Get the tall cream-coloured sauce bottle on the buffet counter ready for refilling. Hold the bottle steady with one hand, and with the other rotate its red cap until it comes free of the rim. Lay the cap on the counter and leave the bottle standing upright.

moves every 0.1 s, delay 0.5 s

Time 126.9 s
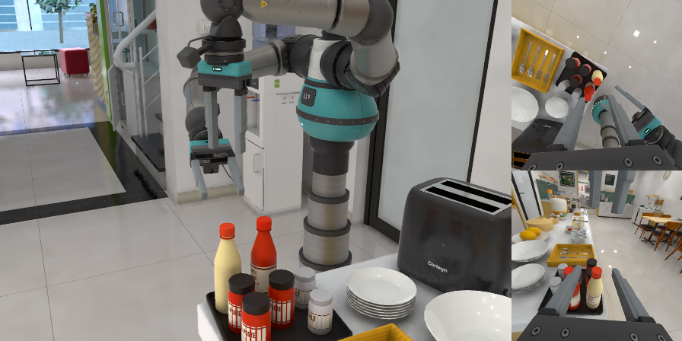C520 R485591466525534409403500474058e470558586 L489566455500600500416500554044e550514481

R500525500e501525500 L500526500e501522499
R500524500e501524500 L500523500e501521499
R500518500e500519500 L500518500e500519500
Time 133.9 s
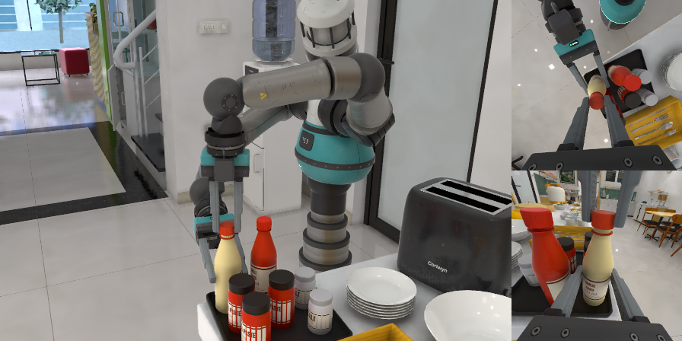C520 R488627452525534409404501473049e484597572 L488604455500600500600500507027e550541483

L500497500500460500500
L500497500500471500500
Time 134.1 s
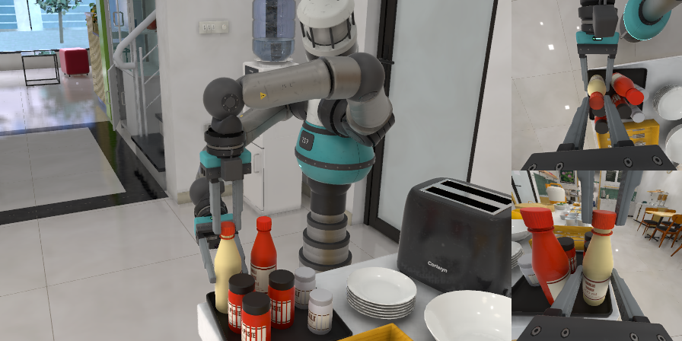C520 R488627452525534410404501473049e484597572 L488604455500600500589500546027e550541483

L500498500500483500500
L500499500500493500500
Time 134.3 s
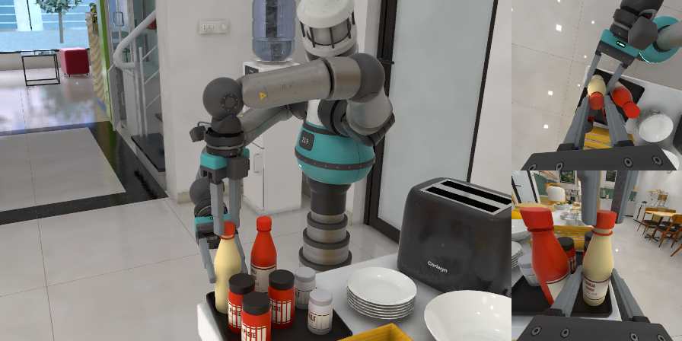C520 R488627452525534410404501473049e484597572 L488604455500600500564500577027e550541483

hold
hold
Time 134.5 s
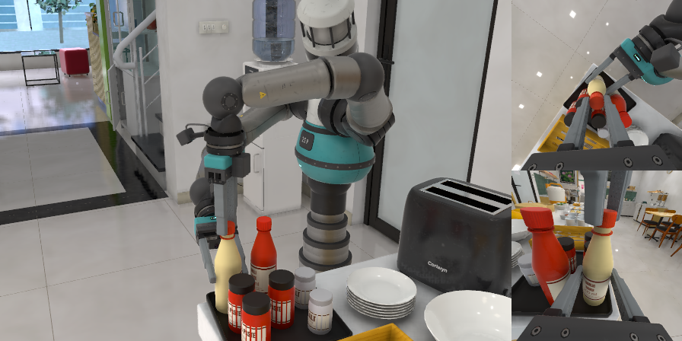C520 R488627452525534409404500473049e484597572 L488603455500600500534500594027e549540483

L500492500
L501484500
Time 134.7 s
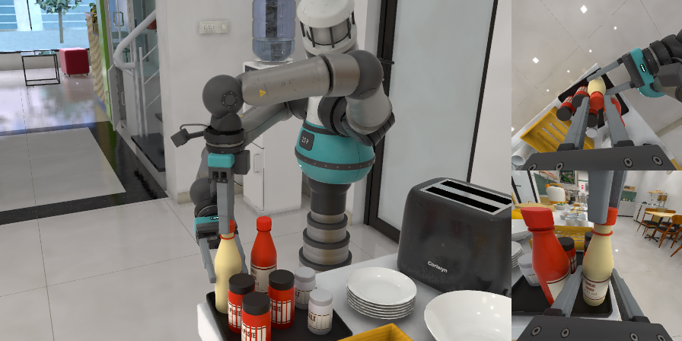C520 R488627452525534409404500473049e484597572 L488603455500600500516500599027e549540484

L507479504500501500500
L517479508500502500500
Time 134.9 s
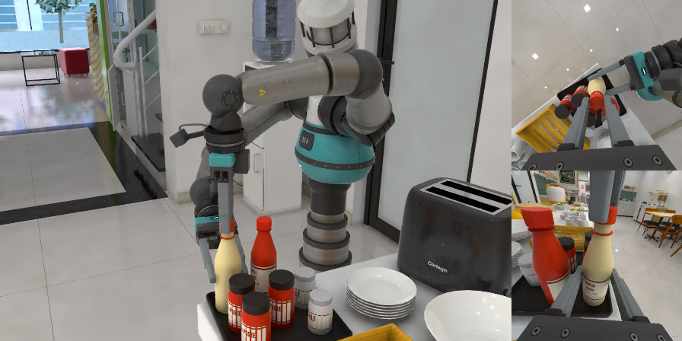C520 R488627452525534409404500473049e484597572 L488603455500600500512500599027e549539484

L531485513500504500500
L542494518500506500500
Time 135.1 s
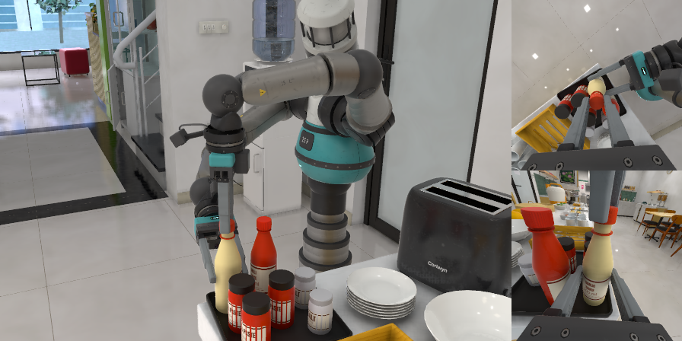C520 R488627452525534409404500473049e484597572 L488602455500600500512500599027e549539484

L546503521501507499500
L546509521501507499500
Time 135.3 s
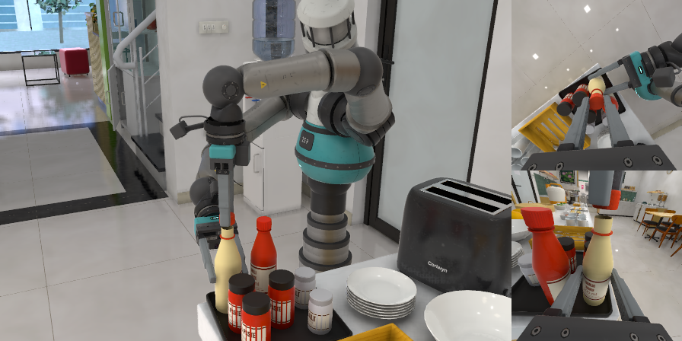C520 R488627452525534409404500473049e484597572 L488598455500600500513500599027e549538485

L544517520501506499500
L542522519500506499500
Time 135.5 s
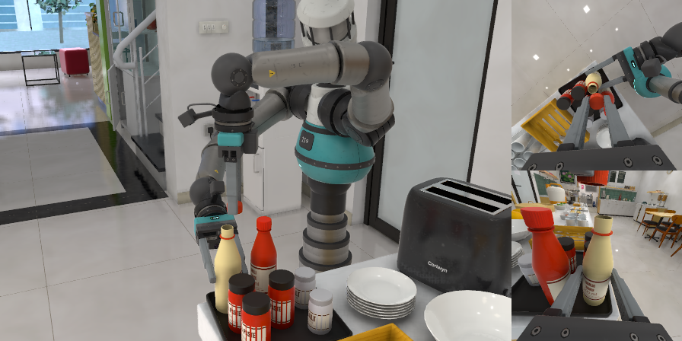C520 R488627452525534409404500473049e484597572 L493593458499600500515500599027e553536485

L536525516500506499500
L531526514501505499500e531541492
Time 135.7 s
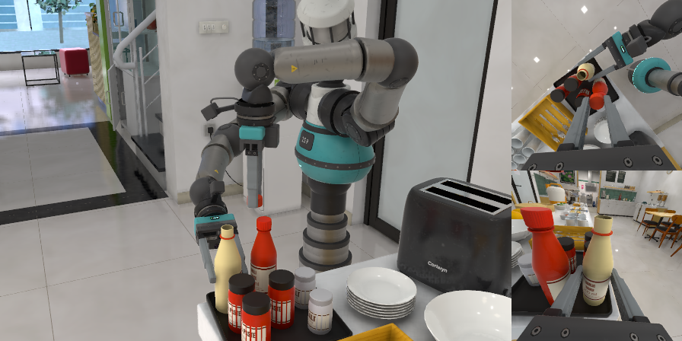C520 R488627452525534409404500473049e484597572 L503593462499600499520501598027e564534485

L527527512501505499500e526541494
L523526511500505499500e523519503
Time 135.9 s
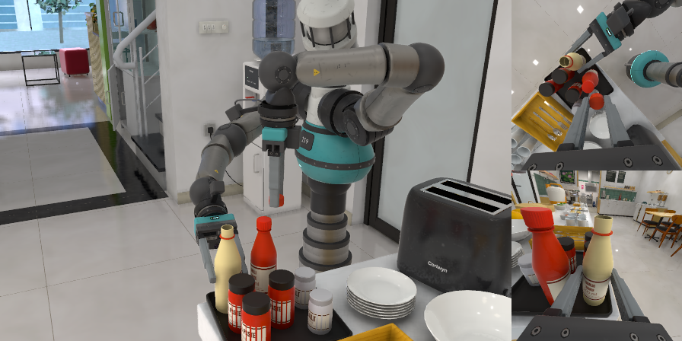C520 R488627452525534409404500473049e484597572 L513595466499600500525501597027e576536483

L521525511500505500500e522490514
L522530510500505500500e520480518
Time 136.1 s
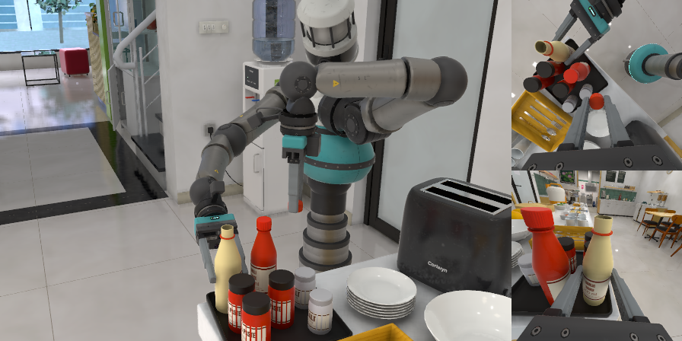C520 R488627452525534409404500473049e484597572 L522601470499600499529501596027e587542482

L523539509500506500500
L518544507500506499500
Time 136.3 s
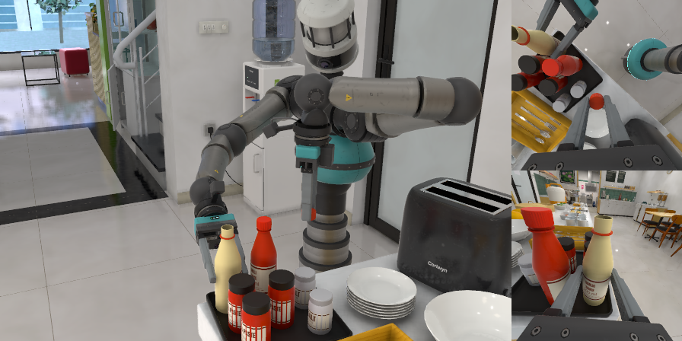C520 R488627452525534409404500473049e484597572 L528607473499600500532500595027e594551480

L509543504500505500500
L503538502500503500500
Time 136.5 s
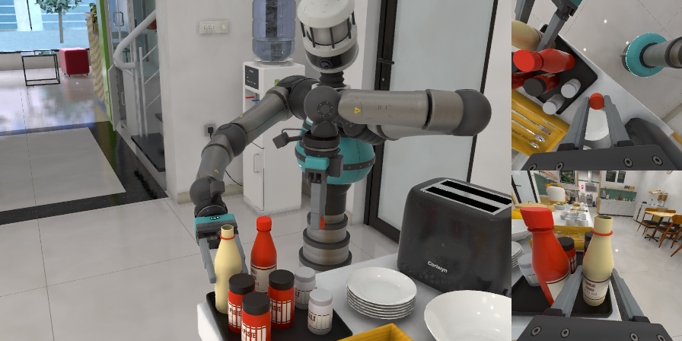C520 R488627452526534409404500473049e484597572 L533612476500600500536500593027e599557480

L501531500
L501524500
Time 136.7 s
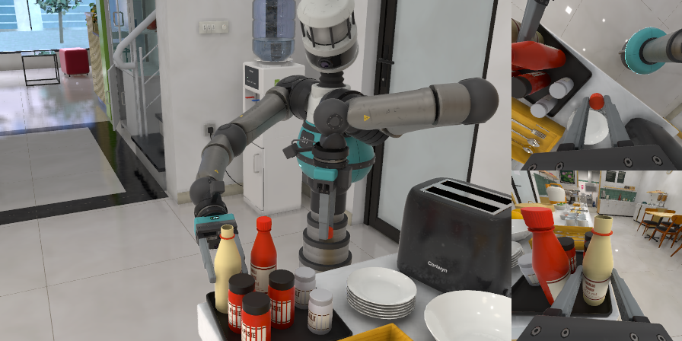C520 R488627452525534409404500473049e484597572 L538620478500600500540500592027e604552484

L500517500
L500511500
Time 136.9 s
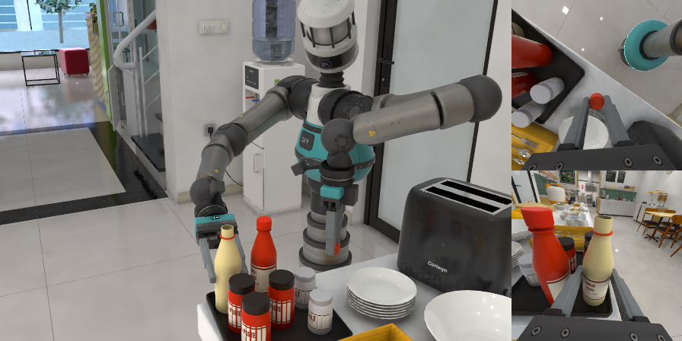C520 R488627452525534409404500473049e484597572 L541629479500600500544500590027e606551486

L500507499
L500504500
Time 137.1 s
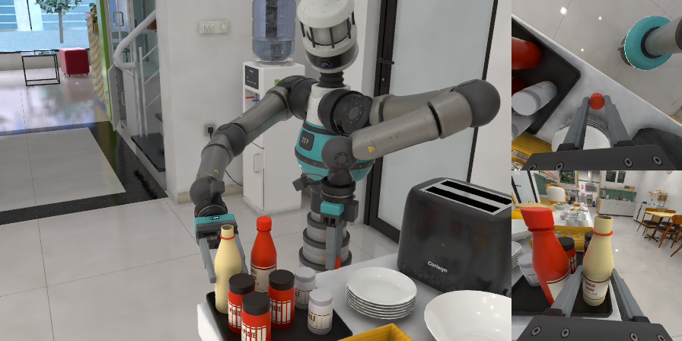C520 R488627452525534409404500473049e484597572 L542638479500600500546500589027e605553485

hold
hold
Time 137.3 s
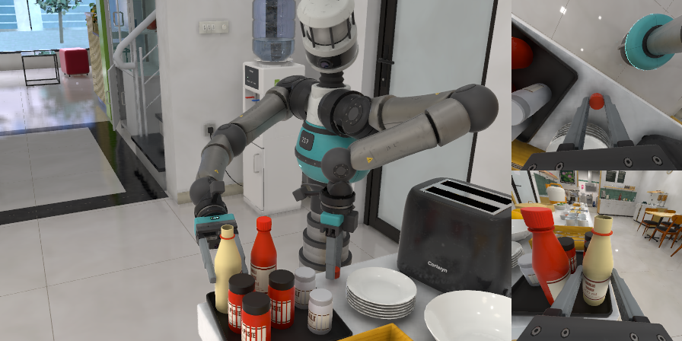C520 R488627452525534409404500473049e484597572 L542642479500600500546500589027e603555483

R500500500500500500510 L500500500500500500517
R500500500500500500509
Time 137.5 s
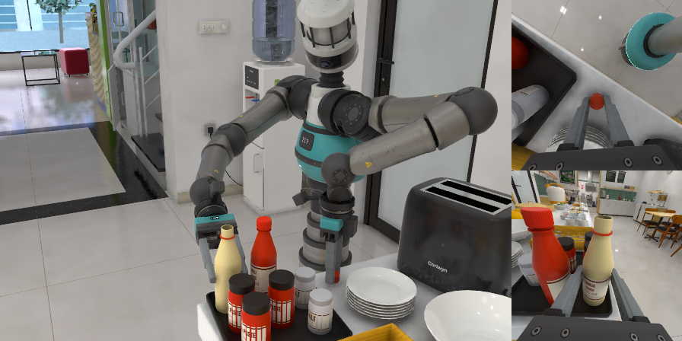C520 R488627452525534409404500473049e484597572 L542644479500600500546500589027e603556483

hold
hold
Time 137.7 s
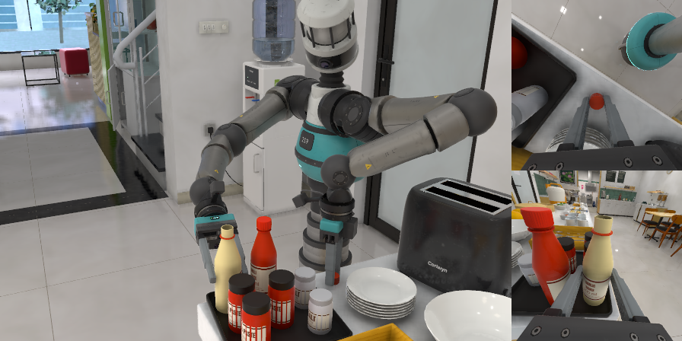C520 R488627452525534409404500473049e484597572 L542645479500600500545500589027e603557482

hold
hold
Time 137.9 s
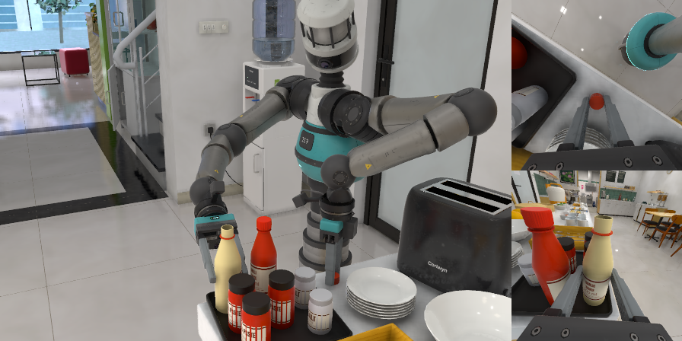C520 R488627452525534409404500473049e484597572 L542645479500600500545500589027e603557482

R499499503 L500496500
R497496509 L500490500
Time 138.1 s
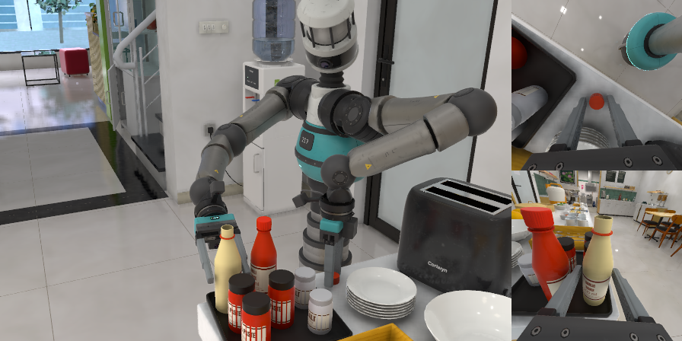C520 R488627452525534409404500473058e484597572 L542645479500600500545500589043e603557482

R494492518 L500480500
R492489527 L500470500
R491488533 L500463500
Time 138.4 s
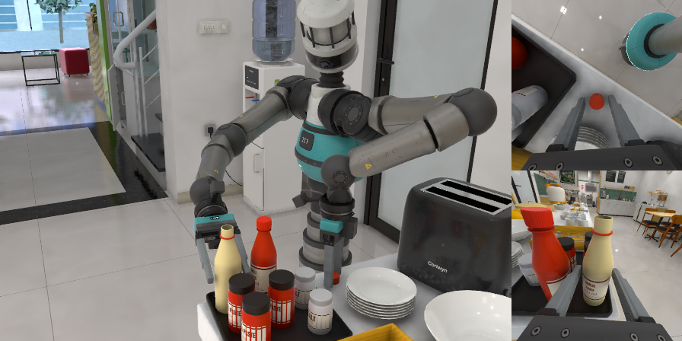C520 R488627452525534409404500473058e484597572 L542645479500600500545500589044e603557482

R491487536 L500460500
R492488532500499500500 L500465500
